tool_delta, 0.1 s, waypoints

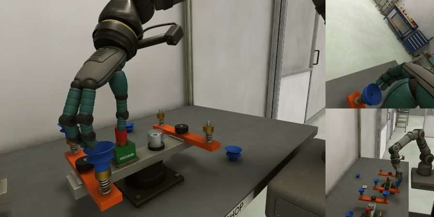R -80 85 238, 0 100 0, -46 0 -89, 47, tips 12 9 104, 18 69 105, 4 69 105. Base. Camera 247, -1 23 97, 100 6 0

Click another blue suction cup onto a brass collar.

R500515512500500500501t500500500i500500500m500500500 B500499500
